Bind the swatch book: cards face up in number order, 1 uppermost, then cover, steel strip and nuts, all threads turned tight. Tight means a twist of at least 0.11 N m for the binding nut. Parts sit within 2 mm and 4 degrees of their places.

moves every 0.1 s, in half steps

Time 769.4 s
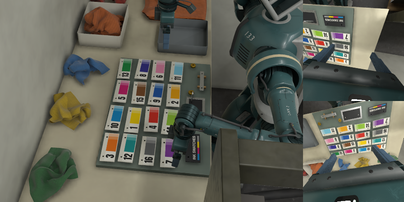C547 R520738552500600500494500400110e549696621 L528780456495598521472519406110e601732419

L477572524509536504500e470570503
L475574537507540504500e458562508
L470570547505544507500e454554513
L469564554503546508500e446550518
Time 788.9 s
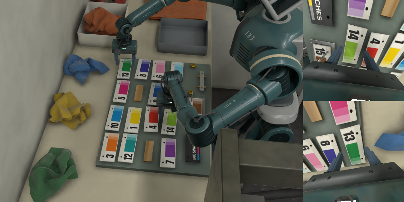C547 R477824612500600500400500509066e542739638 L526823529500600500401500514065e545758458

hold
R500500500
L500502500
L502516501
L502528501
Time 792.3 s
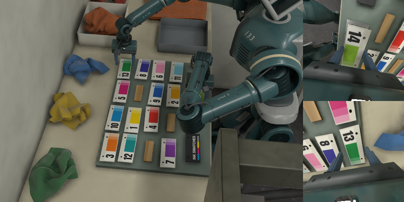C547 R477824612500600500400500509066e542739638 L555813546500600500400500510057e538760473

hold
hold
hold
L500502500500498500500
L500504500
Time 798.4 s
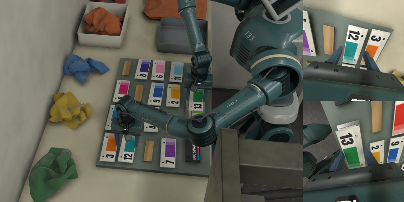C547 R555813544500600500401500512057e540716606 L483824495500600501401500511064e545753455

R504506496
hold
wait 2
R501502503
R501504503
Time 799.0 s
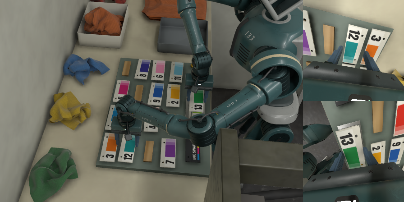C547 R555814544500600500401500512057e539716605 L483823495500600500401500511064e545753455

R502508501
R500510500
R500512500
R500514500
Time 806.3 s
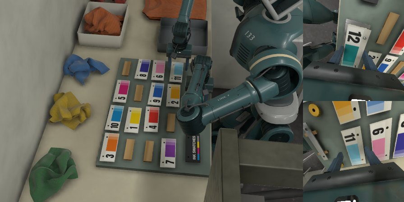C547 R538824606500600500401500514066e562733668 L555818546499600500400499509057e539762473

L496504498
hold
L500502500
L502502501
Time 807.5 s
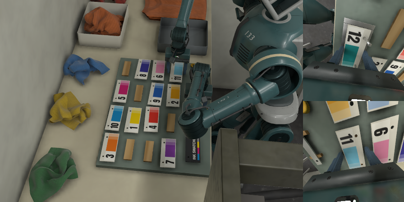C547 R537831607500600500401500514066e561737667 L555828546500600500400500509057e541766473

R500502500
hold
R500500500500500500486 L500500500500500500510
L500500500500500500509
hold
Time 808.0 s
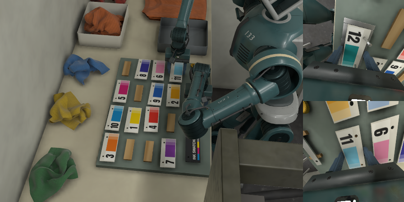C547 R537831607500600500401500514058e561737667 L555828546500600500400500509066e541766473

hold
R500498500 L500496500
R501482498 L500480500
R503462490 L498460499
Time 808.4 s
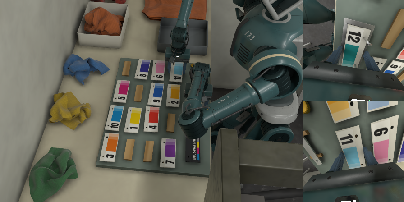C547 R537830607500600500401500514057e561736668 L555826546500600500400500509066e541766473

R507448472500498500500 L486436497
R514444453 L469426496
R517444439500498500500 L436446493
R520450434500498500500e465474458 L408478488
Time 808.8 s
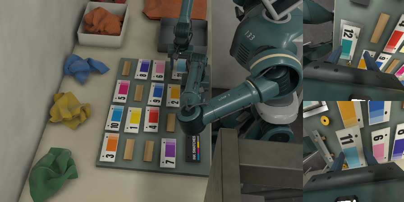C547 R539818598500600500401500513057e558732664 L548813545499600500400499510066e539758471

R520462429500498500500e459476448 L395498486
R521474426501498498500 L394506485
R522486419 L393512487
R522498419500500500500 L394516488500502500500
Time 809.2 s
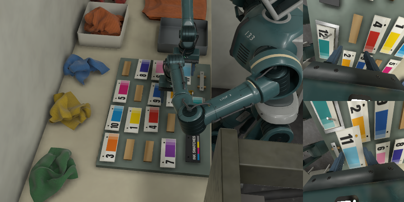C547 R544812581500600500401500512057e549728652 L525814542500600500400500509066e539755469

R522500419 L394518488
R522500419 L394518488
R523500418 L393518487499500502500e488492530
R523502418e473506415 L394516488
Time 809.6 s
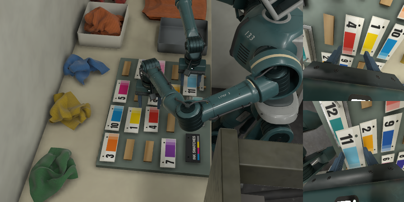C547 R549812564500600500401500512057e540731634 L502818539501600501401501510066e537755473

R522502419e479504412 L393516487
R521504421500500500500 L394516488499502502500
R517506439 L401516489
R511506456 L407514489
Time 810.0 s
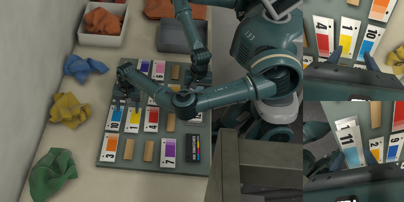C547 R554813547500600501401500512057e537732617 L480821536501600500401501511066e534754486

R505508476 L424512491
R502508492 L446508496
L470504498
hold
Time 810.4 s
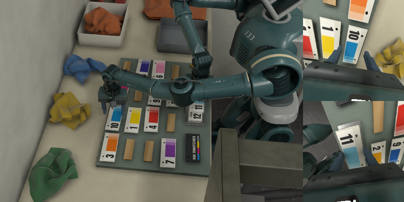C547 R555814544500600500401500512057e537734614 L468823534501600501401500511066e533754500

hold
hold
R500500500
hold
hold
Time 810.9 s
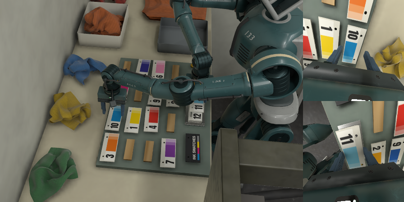C547 R555814544500600500401500512057e537734614 L468823534500600500401500511066e533754500

L502502501
hold
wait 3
R499502502
R501506503
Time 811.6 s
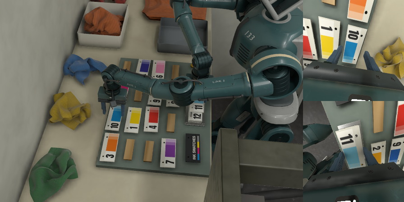C547 R555814544500600500401500512057e537734614 L468823534500600500401500511066e533754500

R501510503
R500512500
R500512500
R500510500
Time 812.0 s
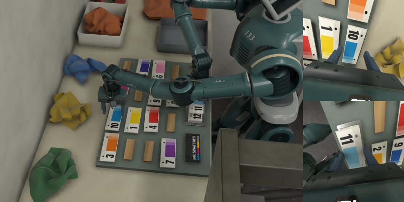C547 R555817545500600500401500512057e537735614 L468823534500600500401500511066e533754500

R500506500
R503504499
R502502501
R499502502
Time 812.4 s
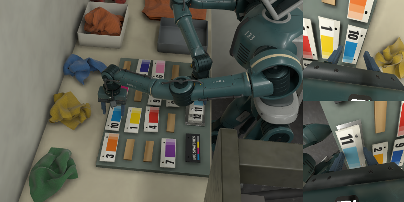C547 R555818545500600500401500512057e537736614 L468823534500600500401500511066e533754500

R497502501
R499502497
R501502498
R501502503
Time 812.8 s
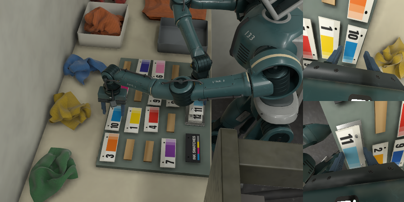C547 R555818544500600500401500512057e537736613 L468823534500600500401500511066e533754500

R500502504
R498502499
R496504498
R500504500
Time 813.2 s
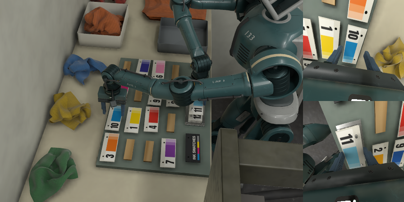C547 R555819545500600500401500512057e537737614 L468823534500600500401500511066e533754500

R502504501
hold
hold
hold
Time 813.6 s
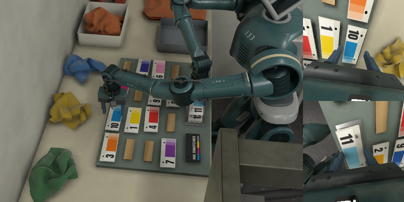C547 R555819545500600500401500512057e537737614 L468823534500600500401500511066e533754500

R500518500 L502516501
R500534500 L504530502
R500538500 L504536502
R500532500 L499530502
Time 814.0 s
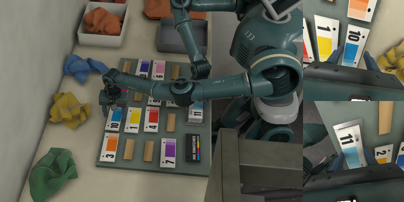C547 R555826545500600500401500512057e537740613 L469829535500600500401500511066e534757501

R500520500 L500520500
R500508500
R500502500 L500502500
R500502500
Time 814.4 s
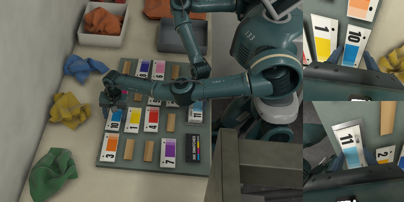C547 R555827545500600500401500512057e537742612 L469831535500600500401500511066e534758503

hold
R500502500500498500510 L498500499500500500486
R500502500500498500509
hold
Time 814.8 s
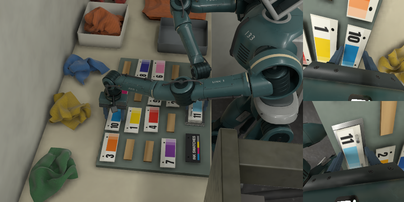C547 R555828545500600500401500511066e537742612 L469831535500600500401500511057e534758503

hold
R500496500 L502496501
R500480500 L506480501
R499464502 L513466502
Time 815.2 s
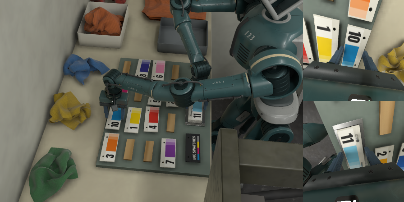C547 R555825545500600500401500511066e537741613 L469828535500600500401500511057e534757501

R497448510 L538464505
R496440518 L564472507e499488417
R490446533500502500500 L581474509
R480468564 L595474511501498498500
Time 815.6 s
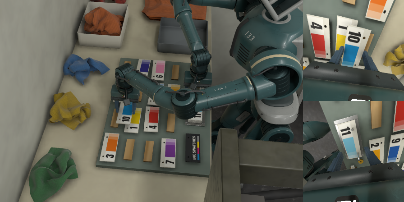C547 R553814550500600500401500512066e537734619 L483822537499600500401499511057e534755485

R472486589 L605474514
R471496599500502500500 L609474514
R471500599e534484597 L609472514
R469500598501502498500e540484594 L610472512501498498500e509494469
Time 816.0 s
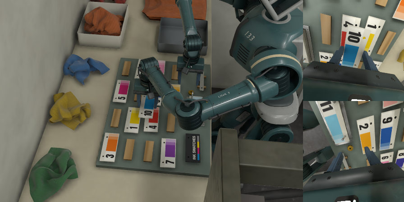C547 R546813572499600500401499513066e543730640 L506815540499600500401499510057e537754473

R464502594e546490588 L609476514e508492475
R454508589500502500500e545496576 L611482515e505498485
R439516573 L611488515e504504493
R421524543502502501500 L611494515
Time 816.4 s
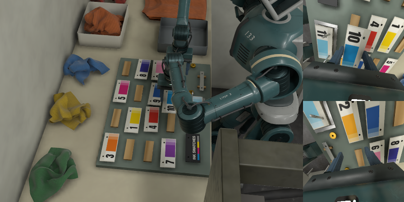C547 R535815589500600500401500514066e552729656 L529811543499600500400499510057e538754468

R411532512502502501500 L611500515
R411538482 L609504514
R421534470500502500500 L597504512
R444526472 L573506510
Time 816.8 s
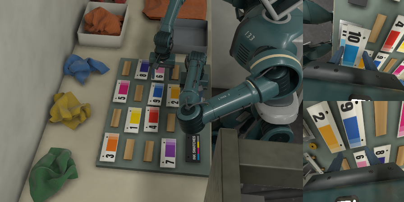C547 R517822586501600500401501515066e547735649 L551812545499600500400499510057e538758471

R467516481 L546508507501500498500
R485506490 L521508504
L504506500
hold
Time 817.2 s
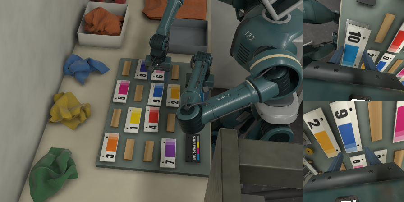C547 R514824584500600500401500516066e545737646 L555814546500600500400500509057e538760473

hold
L500500500
hold
L500502500
L500504500
L500508500
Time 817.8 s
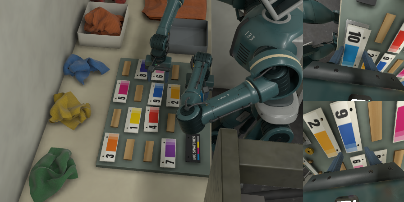C547 R514824584500600500401500516066e545736646 L555814546500600500400500509057e538760473

L500510500
L500512500
L502514501
L502514501
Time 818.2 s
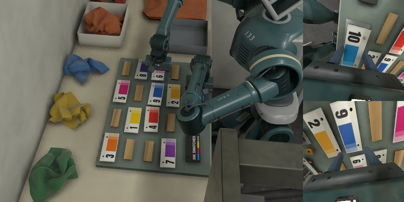C547 R514824584500600500401500516066e545736646 L555817546500600500400500509057e539761473

L499512502
L497506501
L498504499
L502500496
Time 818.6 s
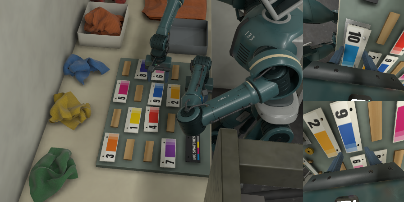C547 R514824584500600500401500516066e545736646 L555818546500600500400500509057e539762473

L503500499
L501500503
L498502504
L498502499
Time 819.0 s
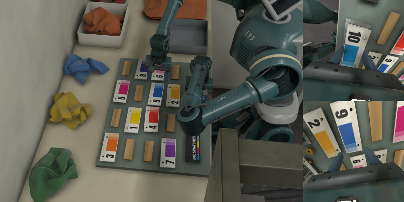C547 R514824584500600500401500516066e545736646 L555818546500600500400500509057e539762473

L501502498
L503502499
L504502502
L500504500
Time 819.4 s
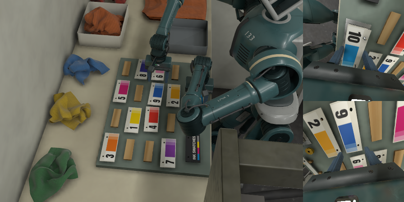C547 R514824584500600500401500516066e545736646 L555819546500600500400500509057e539763473

hold
L498504499
hold
L500500500
hold
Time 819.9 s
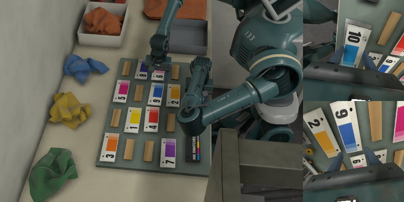C547 R514824584500600500401500516066e545736646 L555820546500600500400500509057e539763473

R497502492 L500512500
R495504479 L500538500
R493506461 L500544500
R490508444 L500524500
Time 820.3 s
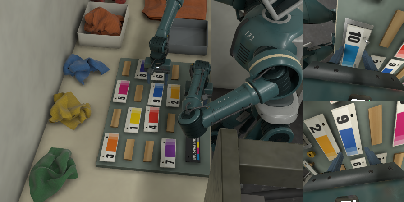C547 R513824580500600500401500516066e543738642 L555825546500600500400500509057e541766473

R489514441 L500506500
R492520454501500503500
R494522472
R498524490 L500500500
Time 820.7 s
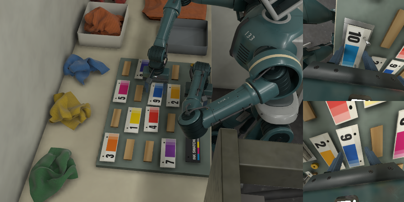C547 R512828570499600501401499515066e540741633 L555826546500600500400500509057e541766473

R501520498
R500512500
hold
hold
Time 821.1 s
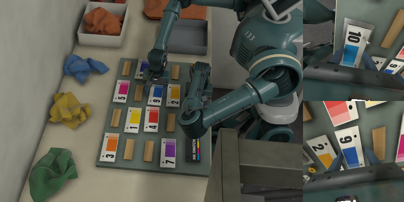C547 R512831570499600500401499516066e540743632 L555826546500600500400500509057e541766473

R500500500500500500486 L500500500500500500510
L500500500500500500509
hold
hold
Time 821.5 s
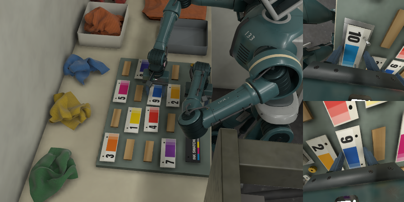C547 R512831570499600500401499516057e540743632 L555826546500600500400500509066e541766473

L500498500
L500482500
R500498500 L498460499
R503482499e499484502 L490440484
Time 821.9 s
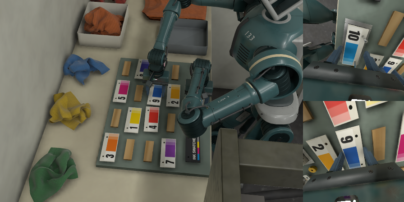C547 R512831569499600500401499516057e540743632 L555821546500600500400500509066e540764473

R512462495e501470507 L481432466
R531448482500498500500e498464504 L468454439
R550446471501496498500 L454484417498498499500
R561450463501496498500 L448504407
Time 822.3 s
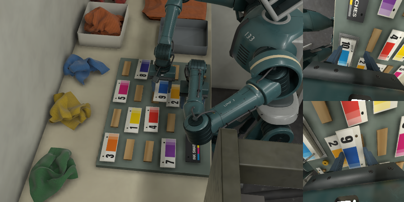C547 R520820565499600501401499514057e540736632 L547813531500600500400500509066e543757459

R564452460500496500500 L448510407500498500500
R569462460 L451520409
R571472460501498498500 L449524410500498500500
R575484457 L449526410e555482443
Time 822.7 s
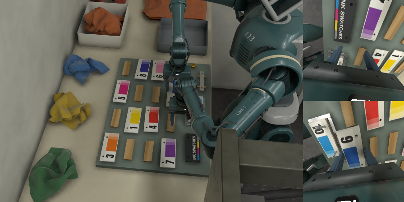C547 R535812556499600501401499512057e539731628 L536817512500600500400500507066e556753442

R576494455 L449526410500498500500e550480453
R576500455 L452526412
R575504457 L454526417
R560506465 L465518436500498500500
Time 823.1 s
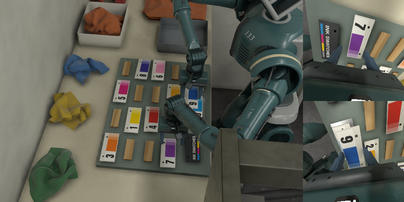C547 R551812547500600501401500512057e537731618 L526822493500600501400500507066e566750433

R541508476 L477512457
R521508488 L487506480
R508508497
hold
